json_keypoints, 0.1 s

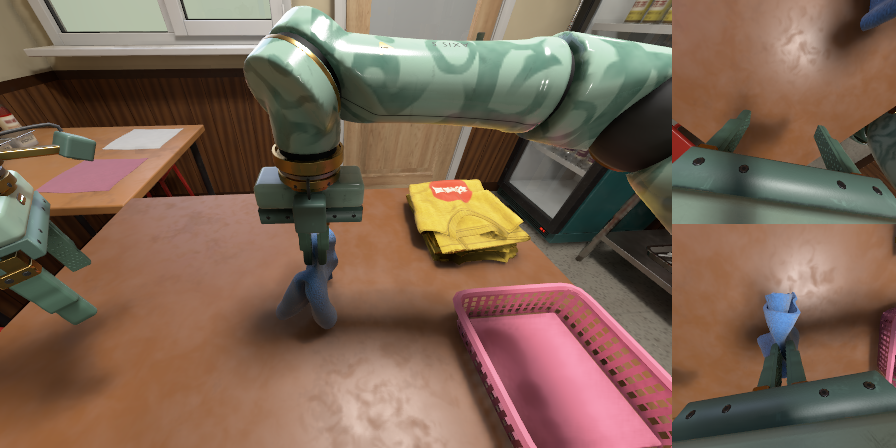R 500 -4 141, 0 1 -100, -5 -100 -1, 8. L 472 274 152, 0 -9 -100, -81 -58 5, 89. Base. Head -6 40. Camera 265 -8 391, 76 -8 -64, -10 -99 0
{"right": {"points": [500.0, -4.5, 261.4, 500.4, 10.3, 141.5, 498.8, -17.5, 141.4]}, "left": {"points": [471.3, 284.5, 271.4, 427.4, 242.5, 154.5, 515.7, 305.8, 149.2]}, "base": [0.0, 0.0, 0.000], "head": [-0.100, 0.699]}

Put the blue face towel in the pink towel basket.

{"right": {"points": [483.7, -16.3, 274.8, 483.6, -3.4, 154.9, 482.3, -28.1, 154.8]}, "base": [0.0, 0.1, 0.000], "head": [-0.101, 0.699]}
